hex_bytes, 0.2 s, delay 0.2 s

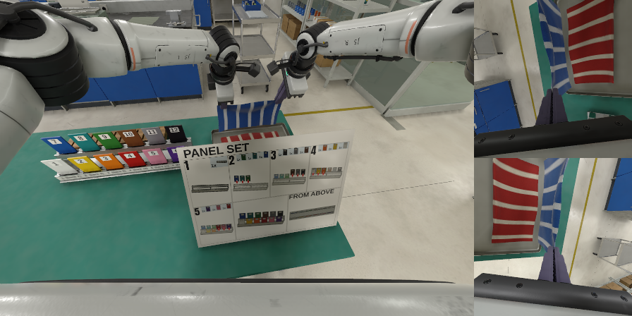R 161 369 575, -7 89 46, -14 -46 88, 2. L -51 369 542, -7 88 46, 14 47 -87, 2. Base. Head 0 52. Camera 537, 0 79 62, 100 0 0

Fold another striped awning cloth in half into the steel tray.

8037A5863821802807FEC7FC8558627F0800802FDB800800800800800
